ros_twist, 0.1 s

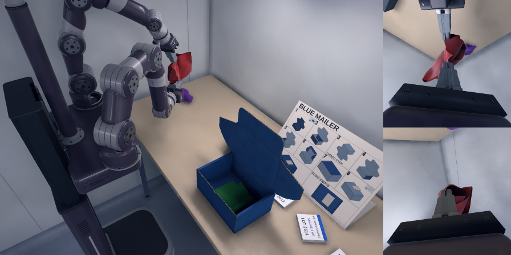R 465 134 240, 74 67 -5, -67 74 0, 2. L 462 159 365, 41 15 -90, -48 87 -7, 2. Base. Camera -64 -870 951, 38 65 -66, 85 -53 -3

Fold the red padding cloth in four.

right_twist: {linear: {x: -0.011, y: -0.012, z: -0.019}, angular: {x: 0.00, y: 0.00, z: 0.00}}
right_gripper: {position: 0.000}
left_twist: {linear: {x: 0.000, y: 0.000, z: 0.000}, angular: {x: 0.00, y: 0.00, z: 0.00}}
left_gripper: {position: 0.006}
cmd_vel: {linear: {x: 0.000, y: 0.000}, angular: {z: 0.00}}
